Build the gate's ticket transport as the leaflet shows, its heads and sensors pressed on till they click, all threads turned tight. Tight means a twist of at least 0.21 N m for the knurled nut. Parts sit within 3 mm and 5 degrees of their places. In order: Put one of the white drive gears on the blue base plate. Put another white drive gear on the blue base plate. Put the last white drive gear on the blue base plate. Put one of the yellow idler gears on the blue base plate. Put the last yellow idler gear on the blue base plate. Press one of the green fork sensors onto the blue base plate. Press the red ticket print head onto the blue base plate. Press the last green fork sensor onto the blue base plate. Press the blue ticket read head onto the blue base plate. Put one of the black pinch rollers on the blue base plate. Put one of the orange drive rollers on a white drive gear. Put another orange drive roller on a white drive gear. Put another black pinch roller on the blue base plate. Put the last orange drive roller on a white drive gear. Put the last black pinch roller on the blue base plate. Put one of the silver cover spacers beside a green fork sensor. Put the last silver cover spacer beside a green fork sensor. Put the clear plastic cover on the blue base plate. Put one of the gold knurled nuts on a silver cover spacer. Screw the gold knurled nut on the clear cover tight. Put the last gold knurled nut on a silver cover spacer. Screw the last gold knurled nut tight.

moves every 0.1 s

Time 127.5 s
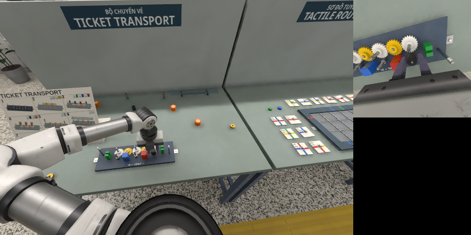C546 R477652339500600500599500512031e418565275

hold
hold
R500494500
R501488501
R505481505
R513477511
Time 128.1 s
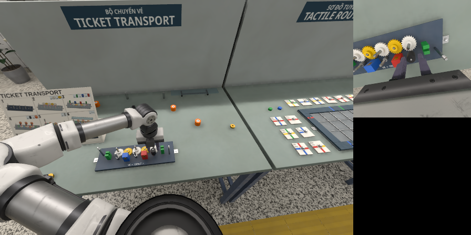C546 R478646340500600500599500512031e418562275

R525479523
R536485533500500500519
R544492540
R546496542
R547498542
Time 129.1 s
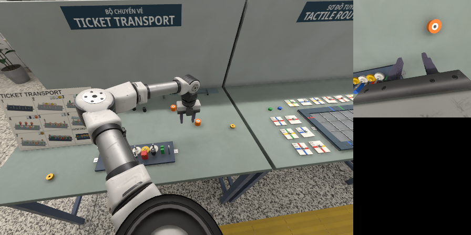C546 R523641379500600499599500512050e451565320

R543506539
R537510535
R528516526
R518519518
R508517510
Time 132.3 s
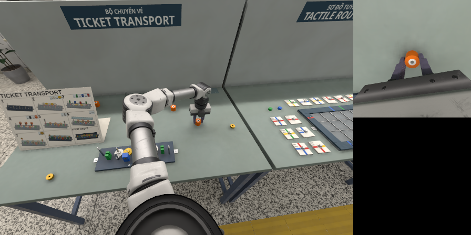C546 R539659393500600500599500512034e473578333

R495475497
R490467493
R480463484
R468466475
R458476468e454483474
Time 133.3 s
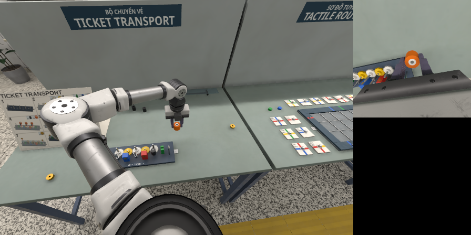C546 R504640367500600500599500512034e439563309

R451500462
R452500463
R456501466
R461502471
R469504477
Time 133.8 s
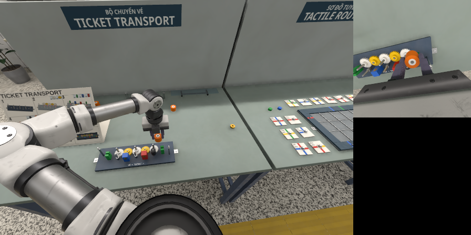C546 R481640351500600500599500512034e423560285

R477505483
R487507489
R494507495
R498505499
hold
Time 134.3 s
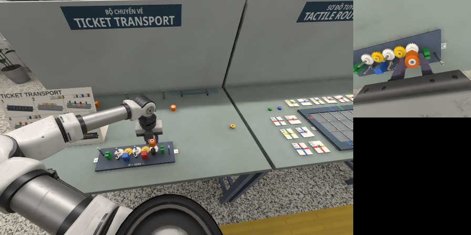C546 R476643347500600500599500512034e420561278

hold
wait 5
R500501500
R500503500
R500505500
R500505500
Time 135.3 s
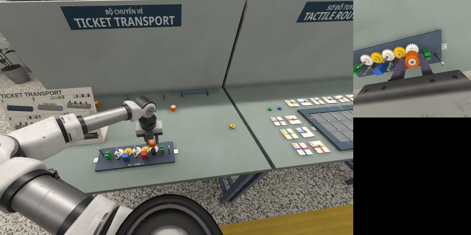C546 R476645347500600500599500512034e420562279

R500506500
R500506500
R500506500
R500505500
R500505500
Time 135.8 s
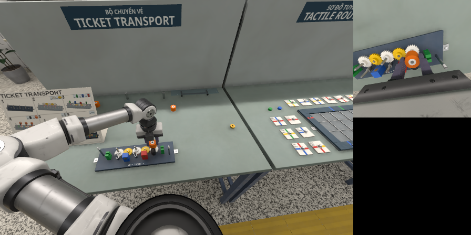C546 R476648347500600500599500512034e420563279

R500506500
R500506500
R500505500
R500505500
R500505500
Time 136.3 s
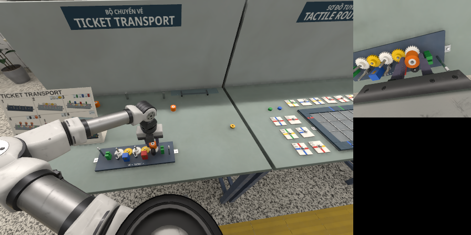C546 R476650347500600500599500512034e420565280

R500506500
R500506500
R500506500
R500504500
hold
hold
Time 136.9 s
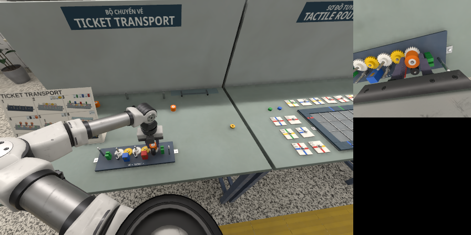C546 R476653347500600500599500512034e420566280

R500501500500500500510
R500500500500500500509
hold
hold
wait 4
R500496500
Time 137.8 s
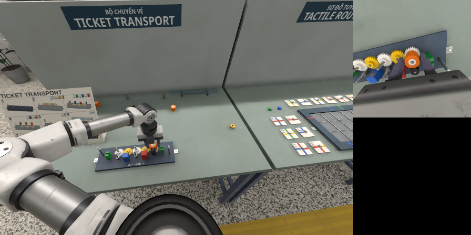C546 R476653347500600500599500512043e420566280

R500490500
R500481500
R500475500
R500474500
R500477500
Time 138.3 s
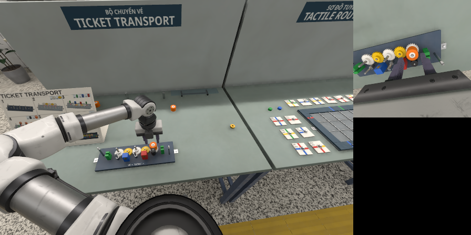C546 R476642347500600500599500512043e420561278

R501483500
R500489500
hold
hold
hold
B501500500
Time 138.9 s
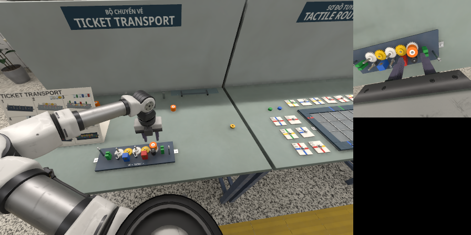C546 R476638347500600500599500512043e420558277

B505503500
R500500500 B514509500
B525517500
B536524500
B544530500
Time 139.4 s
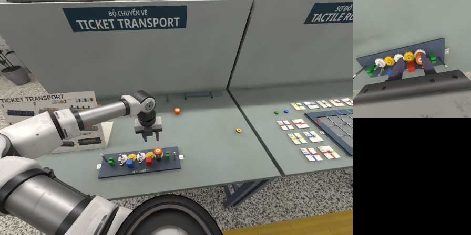C545 R476638347500600500599500512043e422558275

B550534500
B554537500
B557538500
B557538500
B554536500
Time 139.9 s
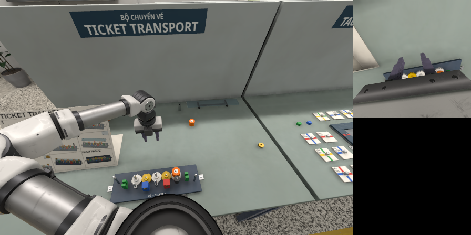C546 R476638347500600500599500512043e422558275

B550533500
B544529500
B536524500
B526518500
B516511500
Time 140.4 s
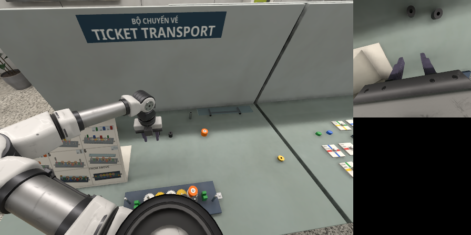C546 R476638347500600500599500512043e421558276

hold
R501499499
hold
hold
hold
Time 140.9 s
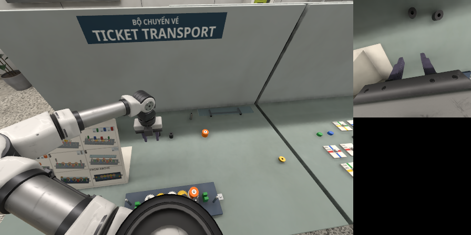C546 R476638347500600500599500512043e420558277

hold
hold
R495500504500502500507
R489500511500504500500
R478499521500507500500
R469498530500509500500
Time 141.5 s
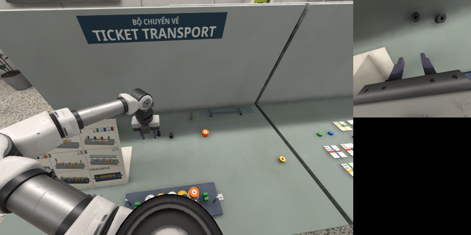C546 R472638351500600500600500507046e420559278

R458497537500511500500
R451497540501512500500
R446497540501513500500
R444497538501513500500
R441497534500512500500
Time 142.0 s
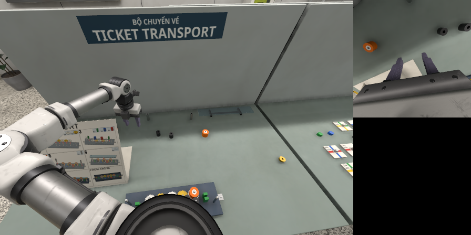C546 R447637370500600500599499486050e421564283

R440497529501512501500
R440497523501512501500
R444499518501512501500
R452502513501511501500
R463504510501509501500
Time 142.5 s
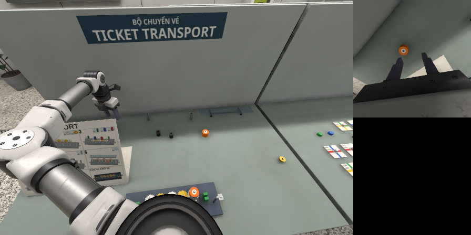C546 R419636381500600500594500466050e424569290

R478507506500505500500
R490508503500502500500
R497506500
hold
R500500500
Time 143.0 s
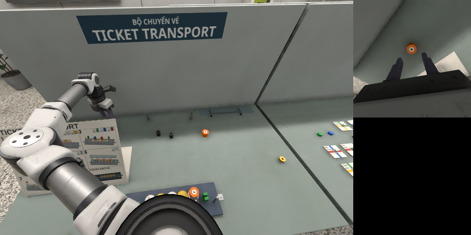C546 R413639382501600500592500461050e424571292

hold
hold
Re502489501
R500501500e505478503
Re508471505
Re509473506
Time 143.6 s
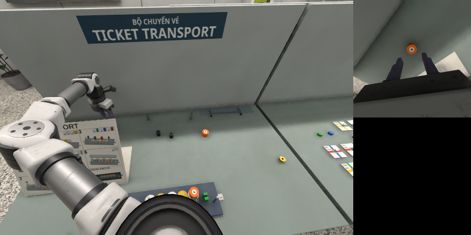C546 R413639383500600500592500461050e426564293

R500500499e510474508
Re511476507
Re513477510
R500500500e514479510
Re511485508
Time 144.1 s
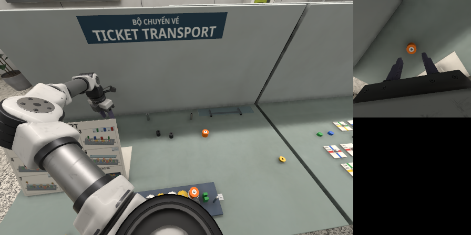C546 R413639383500600500592500461050e432552298

hold
hold
hold
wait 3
R500504500
R500510500e496509499
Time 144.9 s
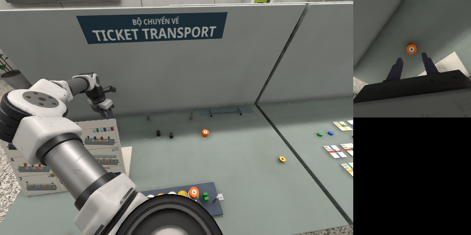C546 R413640383500600501592500461050e434550298

R499519501e492520499
R499527501e490528499
R499531501e493526501
R499531501
R499527501
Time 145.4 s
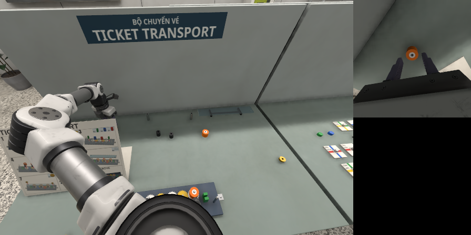C546 R412653383500600500592500461050e430562299

R500524500
R499517500
R500511500
hold
hold
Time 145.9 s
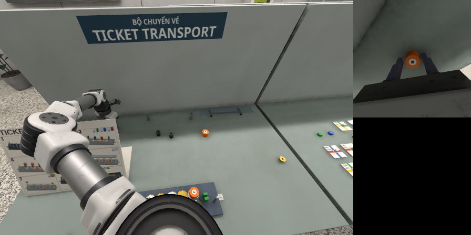C546 R412660383500600500592500461050e430567300

R500500500500500500460
R500500500500500500460
R500500500500500500460
hold
R500500500500500500461
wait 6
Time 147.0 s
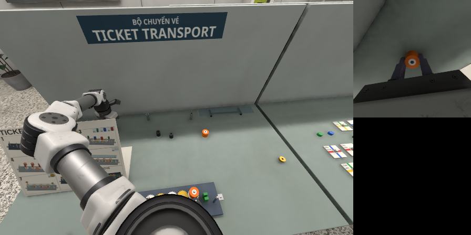C546 R412660383500600500592500461034e430567300

R500495500
R500488500
R501476500
R502466500
R505458501e498482491
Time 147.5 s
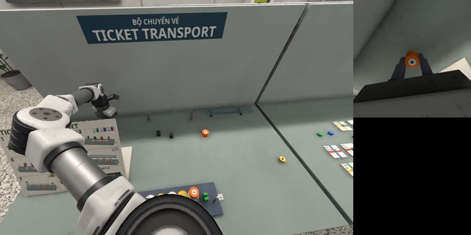C546 R413650383500600501592500461034e430561299

R509454501e499481492
R514460502499500500500
R518469503
R519481503
R515491502
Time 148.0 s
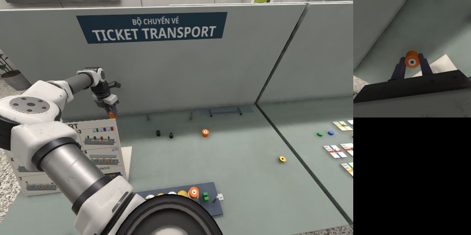C546 R420633384500600500592500461034e431552296

R509500501
R504505501
hold
R500503500
hold
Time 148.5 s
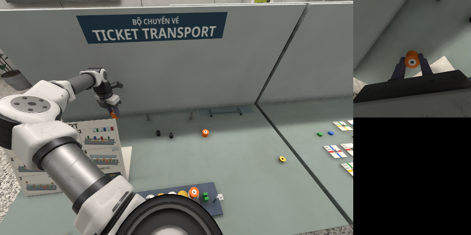C546 R422635385500600500592500461034e432552297

hold
hold
B496496500
B491489500
B484480500
B479473499
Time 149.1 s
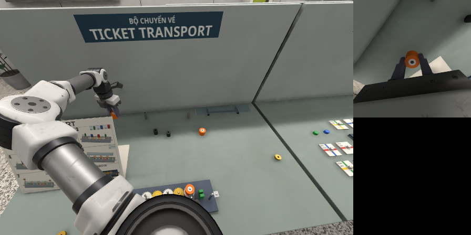C546 R422635384500600500592500461034e430552297

B474467499
B470462499
B468459500
B467459500
B468460500
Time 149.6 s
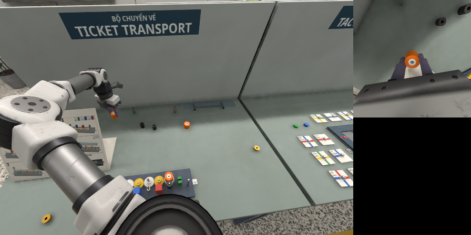C546 R422635385500600500592500461034e429552298

B470463499
B474467499
B479472499
B484479500
B490488500
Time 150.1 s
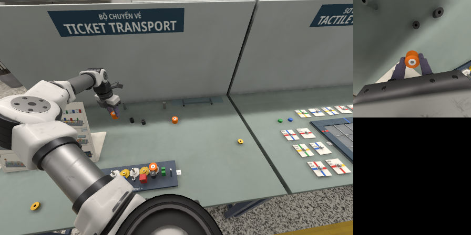C546 R422635385500600500592500461034e431552297

hold
hold
hold
hold
hold
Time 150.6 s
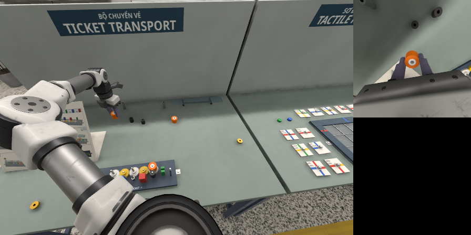C546 R422635385500600500592500461034e432552297

R506500499500499500500e498502498
R514501499e496504496
R529501497500497500500e498498496
R542500496500495500500e501492498
R555500495500494500500e501494498
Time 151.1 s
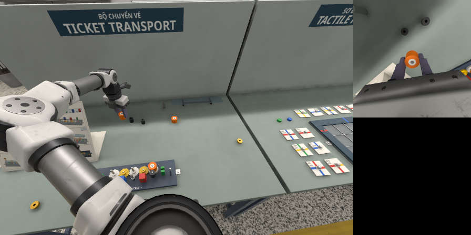C546 R435635383500600500594500466034e431551295

R561501494500493500500e503495502
R564501493499492500500e503500504
R561500492499492500500e505499506
R550502485500492499500e501500501
R536502477500492499500e494502492
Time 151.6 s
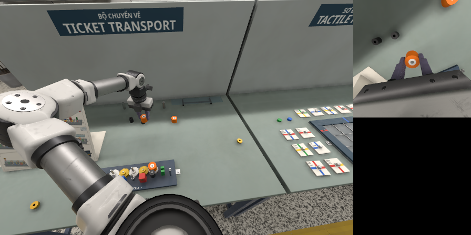C546 R464636378500600500598500479034e432550297

R515502464500492499500e485500477
R496503454499492500500e477506465
R480503447499491500500e473504451
R472503444500491500500
R467503442500492500500e478503438
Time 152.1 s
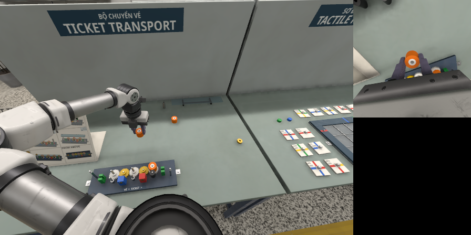C546 R458637353500600501600500494034e422551277

R467503442499492500500e481508436
R467503443499492500500e487505435
R468503444499492500500e495496437
R470503446499493500500
R473503451499493500500
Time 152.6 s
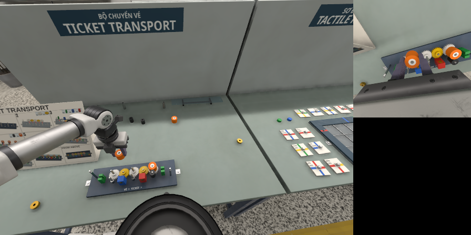C546 R442638325500600500600500507034e417551244

R477505460500495500500
R483508470500496500500
R490510482
R495509492
R498506498
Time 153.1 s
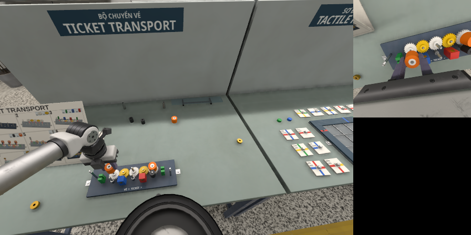C546 R435642314500600500599500512034e419551230

hold
hold
hold
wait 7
R498500501
R496501501
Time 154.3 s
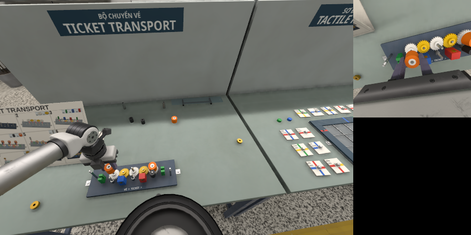C546 R435643314500600500599500512034e419552230

R496503501
R498505500
R500505500
R501505500
R501506500
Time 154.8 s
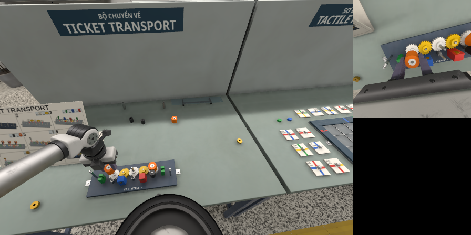C546 R434645314500600500599500512034e418553230

R500506500
R500506500
R500505500
R500505500
R500505500
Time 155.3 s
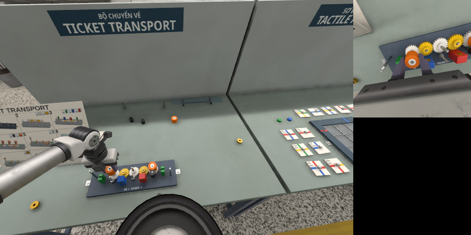C546 R434648314500600500599500512034e418554231

R500506500
R500506500
R500506500
R500505500
R500505500
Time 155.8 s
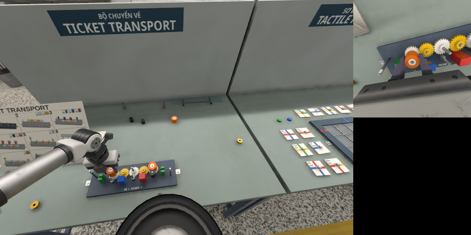C546 R434651314500600500599500512034e417556232

R500505500
R500505500
hold
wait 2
R499500500500499500510
R499500500500499500509
